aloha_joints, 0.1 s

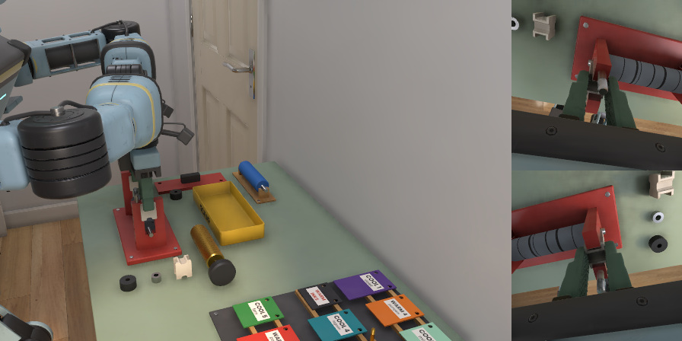R joints 125 20 -95 107 -85 85 -109, 440 -33 915, 0 0 -100, 27 -96 0, 20. L joints 125 35 -96 123 93 -85 103, 400 117 909, 0 0 -100, 26 -96 0, 20. Torso joints 382. Base. Camera 564 -938 1381, 9 91 -41, 100 -10 0
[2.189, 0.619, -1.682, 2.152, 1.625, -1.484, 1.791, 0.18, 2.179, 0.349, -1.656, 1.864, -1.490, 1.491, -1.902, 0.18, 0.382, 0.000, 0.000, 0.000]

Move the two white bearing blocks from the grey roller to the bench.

[2.262, 0.620, -1.635, 2.139, 1.727, -1.529, 1.777, 0.13, 2.270, 0.349, -1.604, 1.840, -1.381, 1.552, -1.924, 0.13, 0.384, 0.000, 0.000, 0.000]
